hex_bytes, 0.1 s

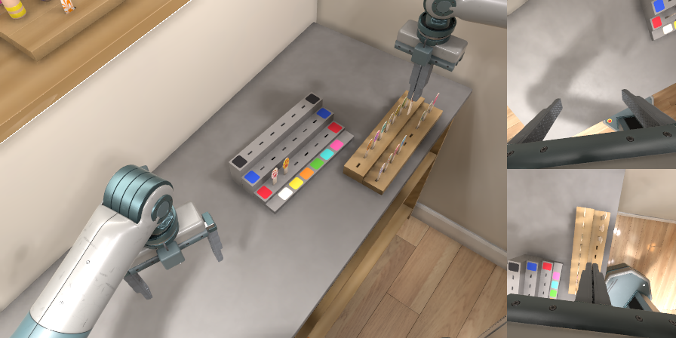R 310 769 718, 0 100 0, 77 0 -64, 1. L -188 739 293, 0 100 0, 88 0 48, 128. Base. Camera 952, -7 82 57, 100 8 0

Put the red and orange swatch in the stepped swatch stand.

7167517F080E82482AFFF800800800800800800000800800800
